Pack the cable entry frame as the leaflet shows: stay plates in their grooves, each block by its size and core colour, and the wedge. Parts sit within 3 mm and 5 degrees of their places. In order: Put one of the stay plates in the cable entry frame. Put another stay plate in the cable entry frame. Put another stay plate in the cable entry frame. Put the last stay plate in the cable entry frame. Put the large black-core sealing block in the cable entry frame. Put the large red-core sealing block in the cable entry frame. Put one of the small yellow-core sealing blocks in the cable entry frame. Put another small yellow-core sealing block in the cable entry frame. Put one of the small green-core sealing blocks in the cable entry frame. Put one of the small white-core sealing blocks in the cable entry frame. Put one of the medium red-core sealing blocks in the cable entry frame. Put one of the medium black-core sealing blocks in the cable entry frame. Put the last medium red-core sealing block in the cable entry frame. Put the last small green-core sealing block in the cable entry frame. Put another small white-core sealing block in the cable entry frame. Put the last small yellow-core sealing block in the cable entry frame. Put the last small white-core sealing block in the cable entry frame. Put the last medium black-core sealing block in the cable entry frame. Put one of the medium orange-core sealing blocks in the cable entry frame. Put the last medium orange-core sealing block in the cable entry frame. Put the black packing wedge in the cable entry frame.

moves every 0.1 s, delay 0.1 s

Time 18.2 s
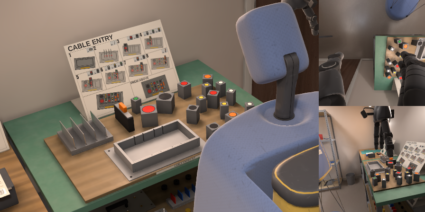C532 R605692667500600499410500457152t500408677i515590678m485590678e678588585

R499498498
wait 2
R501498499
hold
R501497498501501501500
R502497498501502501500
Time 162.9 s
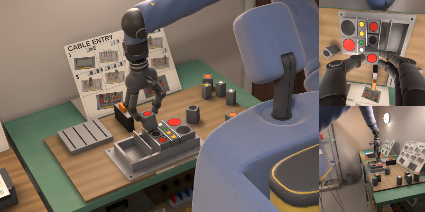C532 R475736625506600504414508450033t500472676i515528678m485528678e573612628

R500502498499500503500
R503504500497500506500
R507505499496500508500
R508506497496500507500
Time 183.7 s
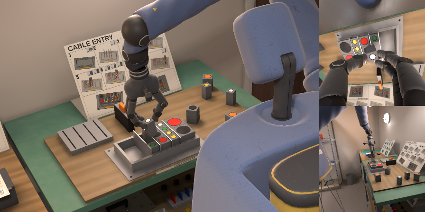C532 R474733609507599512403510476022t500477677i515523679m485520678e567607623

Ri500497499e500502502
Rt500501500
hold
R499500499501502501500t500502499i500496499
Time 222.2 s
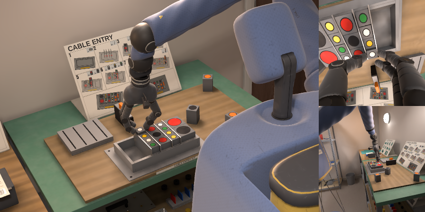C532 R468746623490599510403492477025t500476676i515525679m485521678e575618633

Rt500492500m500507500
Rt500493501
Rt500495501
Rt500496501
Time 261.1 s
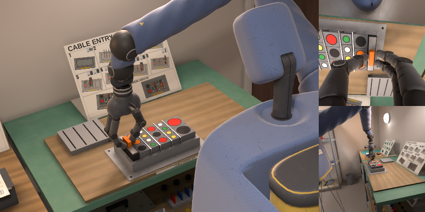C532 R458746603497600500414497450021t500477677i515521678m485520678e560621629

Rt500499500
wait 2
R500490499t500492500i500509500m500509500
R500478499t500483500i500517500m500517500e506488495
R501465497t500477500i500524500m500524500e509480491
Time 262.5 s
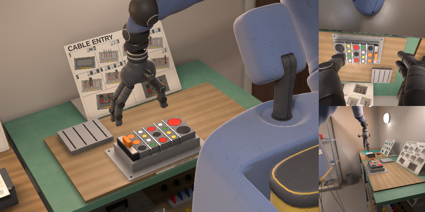C532 R477710591496600500414497450152t500411678i515589678m485586679e583599622

Rt500496499i500501500m500504499
Rt500498499
hold
hold
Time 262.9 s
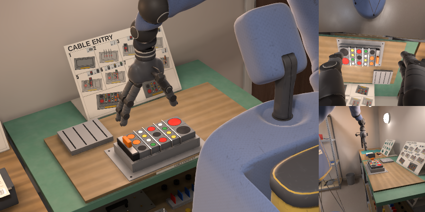C532 R478710590497600500414497450152t500408677i515590679m485590678e584599621

hold
hold
hold
hold
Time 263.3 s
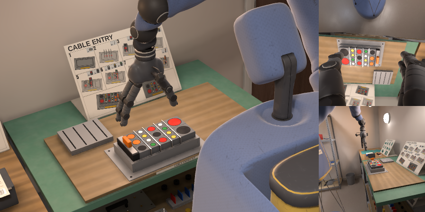C532 R478710590497600500414497450152t500408677i515590678m485590678e584599621

hold
hold
hold
hold
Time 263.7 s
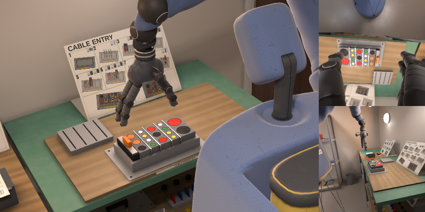C532 R478710590497600500414497450152t500408677i515590678m485590678e584599621

hold
hold
hold
hold
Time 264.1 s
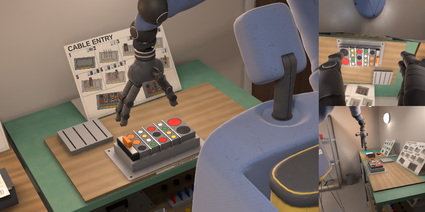C532 R478710590497600500414497450152t500408677i515590678m485590678e584599621

done
